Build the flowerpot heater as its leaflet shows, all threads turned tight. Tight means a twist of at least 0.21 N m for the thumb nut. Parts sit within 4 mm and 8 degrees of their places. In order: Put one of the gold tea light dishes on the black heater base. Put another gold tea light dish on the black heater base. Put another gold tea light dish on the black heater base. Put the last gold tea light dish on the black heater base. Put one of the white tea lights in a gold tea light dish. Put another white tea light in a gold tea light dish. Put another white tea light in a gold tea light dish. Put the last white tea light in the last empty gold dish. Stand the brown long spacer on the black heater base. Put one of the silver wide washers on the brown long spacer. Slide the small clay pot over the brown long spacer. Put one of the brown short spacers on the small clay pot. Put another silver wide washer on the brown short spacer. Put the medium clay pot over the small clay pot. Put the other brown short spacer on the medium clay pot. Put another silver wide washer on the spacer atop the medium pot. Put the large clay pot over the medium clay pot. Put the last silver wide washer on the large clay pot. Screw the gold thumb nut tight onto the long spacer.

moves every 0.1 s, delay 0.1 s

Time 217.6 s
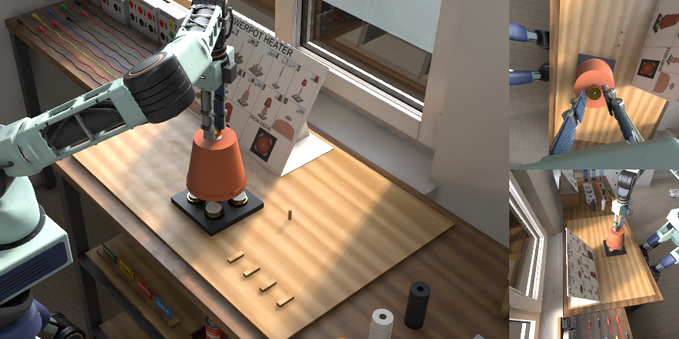C539 R479749590501600500522500598038e464672504

R500501500500447500500
R500500500500452500484e507515500
R500500500500471500500
R500501500499495500500
R500500500499522500500
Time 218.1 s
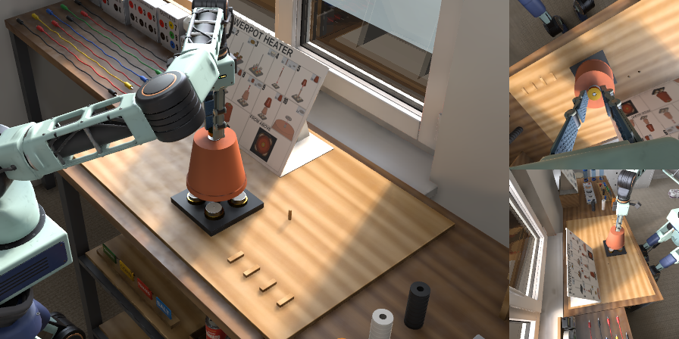C539 R479749590500600500450501586029e467678504

R500500500500543500500e495488501
R500500500500552500500
R500500500500554500490e492484502
R500500500500552499500
R500500500500552500500e491483504
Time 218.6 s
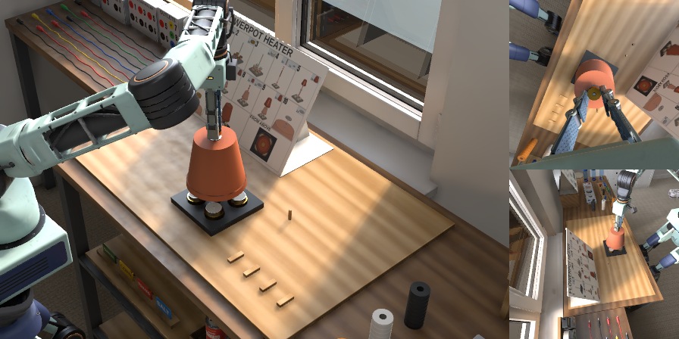C539 R479749590500600500530500596028e463669505

R500500500500553500500
R500500500500554500500e491484505
R500500500499553500500
R500500500499552500500e489484507
R500500500499552500500
